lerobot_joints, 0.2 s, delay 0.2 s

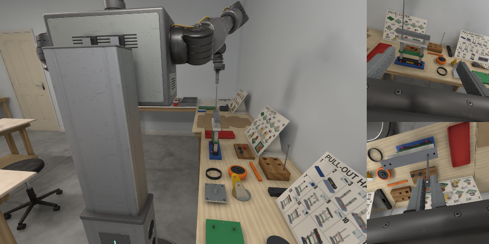R joints 119 29 -133 71 -72 32 -142, 619 -375 1245, 0 -1 -100, 100 -2 0, 11. L joints 82 47 -119 111 13 25 -113, 469 74 1182, 0 -99 -15, -100 0 0, 110. Torso joints 930. Base. Camera -530 -279 1353, 94 11 -33, 11 -99 -2
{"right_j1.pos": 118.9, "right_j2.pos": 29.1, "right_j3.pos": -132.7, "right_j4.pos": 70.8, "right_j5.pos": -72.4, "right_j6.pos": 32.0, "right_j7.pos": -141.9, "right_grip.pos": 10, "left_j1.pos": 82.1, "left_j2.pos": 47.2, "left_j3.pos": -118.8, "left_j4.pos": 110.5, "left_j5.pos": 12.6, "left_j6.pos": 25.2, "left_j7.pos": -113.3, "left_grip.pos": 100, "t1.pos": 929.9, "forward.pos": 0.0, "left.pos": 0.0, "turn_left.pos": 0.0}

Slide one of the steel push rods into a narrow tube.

{"right_j1.pos": 118.3, "right_j2.pos": 29.2, "right_j3.pos": -132.3, "right_j4.pos": 71.3, "right_j5.pos": -72.0, "right_j6.pos": 31.4, "right_j7.pos": -141.1, "right_grip.pos": 0, "left_j1.pos": 82.1, "left_j2.pos": 47.2, "left_j3.pos": -118.9, "left_j4.pos": 110.5, "left_j5.pos": 12.7, "left_j6.pos": 25.3, "left_j7.pos": -113.3, "left_grip.pos": 100, "t1.pos": 929.9, "forward.pos": 0.0, "left.pos": 0.0, "turn_left.pos": 0.0}
